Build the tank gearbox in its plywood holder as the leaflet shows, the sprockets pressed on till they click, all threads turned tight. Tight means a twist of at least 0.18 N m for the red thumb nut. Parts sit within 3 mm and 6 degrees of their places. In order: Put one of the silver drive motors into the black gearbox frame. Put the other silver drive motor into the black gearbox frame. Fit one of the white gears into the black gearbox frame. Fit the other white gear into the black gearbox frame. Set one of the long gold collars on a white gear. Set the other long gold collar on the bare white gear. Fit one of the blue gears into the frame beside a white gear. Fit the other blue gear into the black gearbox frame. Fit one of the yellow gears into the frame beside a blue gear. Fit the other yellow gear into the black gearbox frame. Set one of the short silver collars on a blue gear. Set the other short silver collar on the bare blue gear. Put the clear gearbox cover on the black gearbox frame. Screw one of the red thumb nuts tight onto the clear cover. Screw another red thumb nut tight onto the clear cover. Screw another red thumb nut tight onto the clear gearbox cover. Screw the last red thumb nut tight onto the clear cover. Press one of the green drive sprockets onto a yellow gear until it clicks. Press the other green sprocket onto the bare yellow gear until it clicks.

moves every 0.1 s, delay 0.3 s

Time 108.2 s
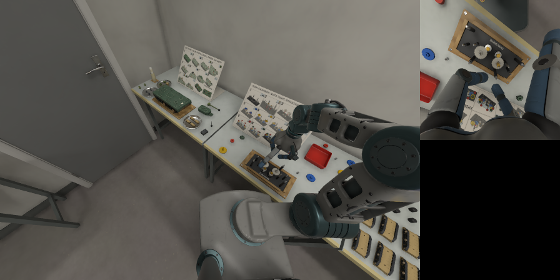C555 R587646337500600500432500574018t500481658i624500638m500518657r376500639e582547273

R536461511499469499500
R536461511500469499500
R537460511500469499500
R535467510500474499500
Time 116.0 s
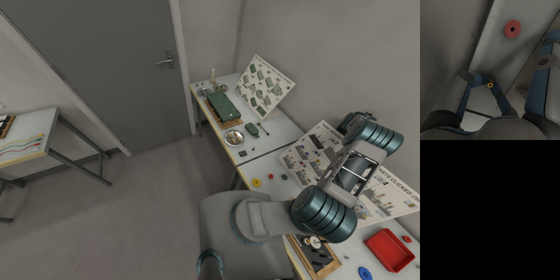C555 R664684359500600500400500494006t500488657i622500640m500512657r378500640e622586311

R500467500t500506497i493500505r507500505
R499456499i493500505r507500505
R499448500i493500505r507500505e492481490
R500443500i493500504m500490495r506500504
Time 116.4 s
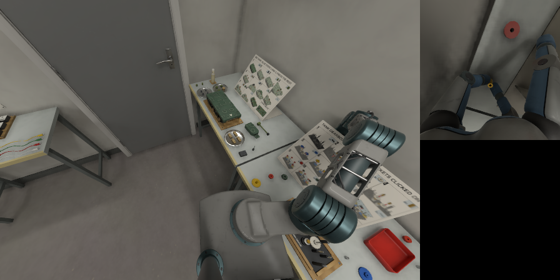C555 R664679359500600500400500494005t500488657i614500646m500513657r386500647e620582310

R500441500i493500504r502500501
R500441501i493500504r499500499
R500441501i493500504r500500499
R500441500r503500501
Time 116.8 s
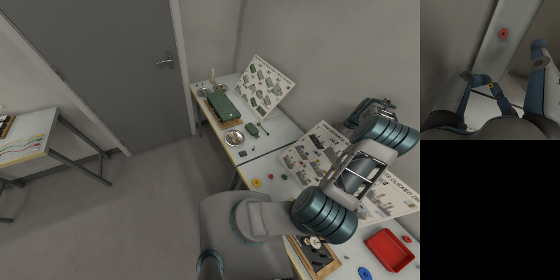C555 R664657359500600500400500494005t500488657i606500652m500513657r394500652e617574306

R500442500r505500503e498496505
R499442500r507500504e500498508
R495443497
R487448495
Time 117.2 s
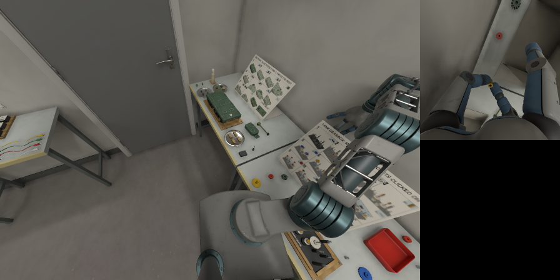C555 R664632359500600500400500494005t500488657i599500656m500513657r395500652e615569307

R471469487
R458491480
R451507474
R450514476e461469460
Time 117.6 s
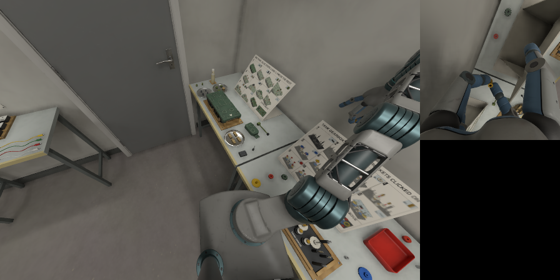C555 R660610358500600500400500494005t500488657i598500656m500513657r401500655e611564305

R449519478e461474464
R446519482
R446518485
R446518490
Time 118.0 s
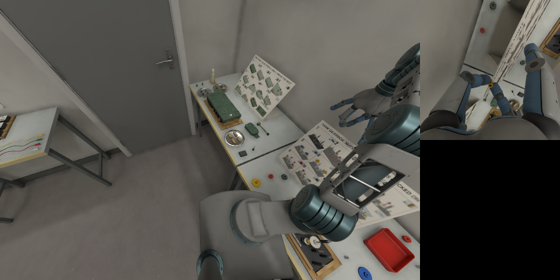C555 R641613348500600500400500494005t500488657i598500656m500513657r401500655e595551288

R445519498
R444518502
R443518503
R443518503
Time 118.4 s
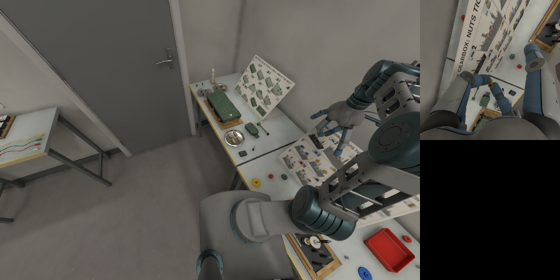C555 R618621342501600500400501494005t500488657i598500656m500513657r401500656e586547277

R444518503
R444518504500499501500
R446521503
R450526503
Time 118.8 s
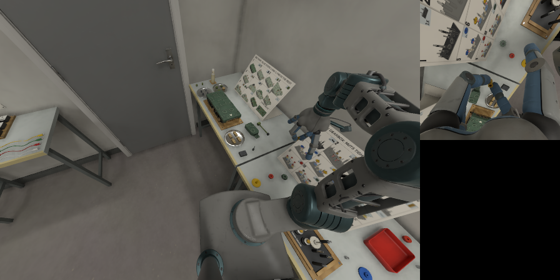C555 R595628343501600500400501494005t500489657i598500656m500513657r401500656e581546274

R466531502
R483533501
R496522500
R500509500
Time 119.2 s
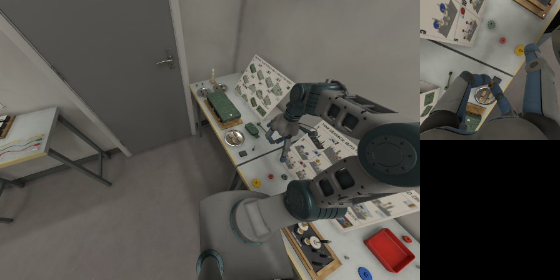C555 R573638344501600500400501493005t500489657i598500656m500513657r401500656e579546279

hold
hold
R500499500
hold
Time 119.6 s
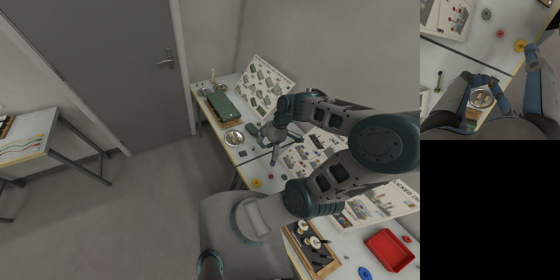C555 R571646344500600500400500493005t500489657i598500656m500513657r401500656e579546282

B498500497
B491500490
Rt500504498m500489494 B481500480
B471501472
B462501466
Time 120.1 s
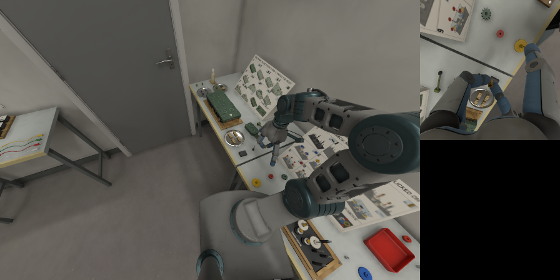C555 R571646344500600500400500493005t500489657i598500656m500513657r401500656e579546280

R501500499 B454501457
B447502448
B441502439
B437503434
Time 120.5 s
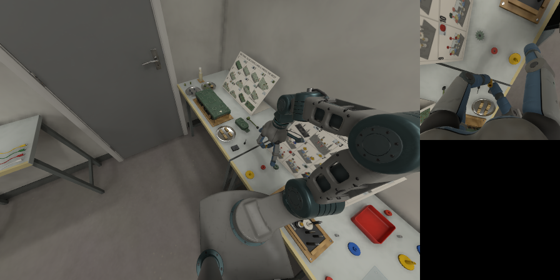C555 R571646344500600500400500493005t500488657i598500656m500512657r401500656e579546277

B435503430
B434503427
B435503428
B437503429
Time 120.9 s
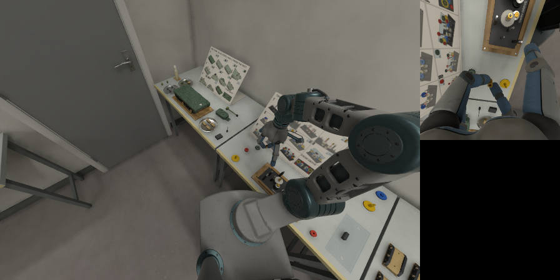C555 R571646344500600500400500493005t500488657i598500656m500512657r401500656e578546281

B441503434
B447503440
B454502447
B462502457
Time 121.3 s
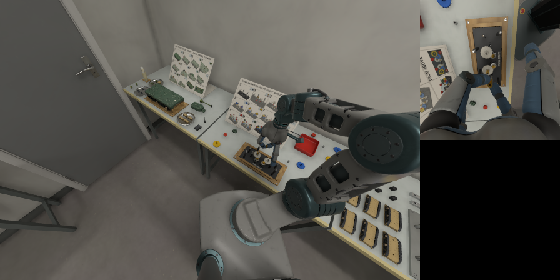C555 R571646344500600500400500493005t500488657i598500656m500512657r401500656e579546277

B470501467
B480501479
R499500501t500506497m500491495 B491500491
B501500492
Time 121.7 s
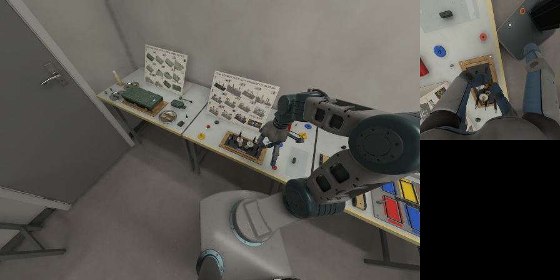C555 R571646344500600500400500493005t500488657i598500656m500512657r401500656e579546282

R499501502 B508500482
B514500465
R501500500 B520499450
B525499439
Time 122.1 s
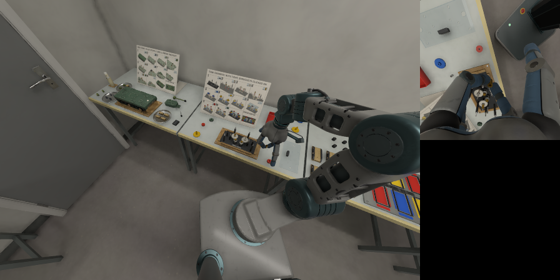C555 R571646344500600500400500493005t500488657i598500656m500512657r401500656e579546282

B528498431
B531498426
R501500500 B532497424
B532497426
